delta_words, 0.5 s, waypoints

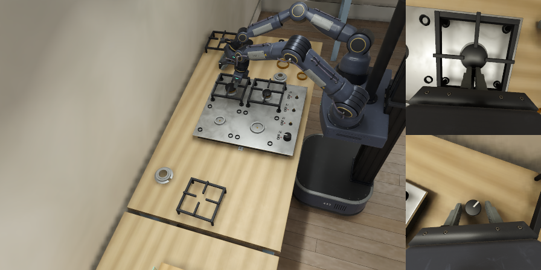R -46 1340 1520, -59 80 -12, -19 0 98, 52. L 28 1262 1263, -20 98 7, 33 0 95, 8. Base. Camera 2180, -9 80 60, 99 12 0

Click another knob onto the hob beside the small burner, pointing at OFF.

R right 0 tipaway 0 close 32 L down 1 tipaway 0 open 21
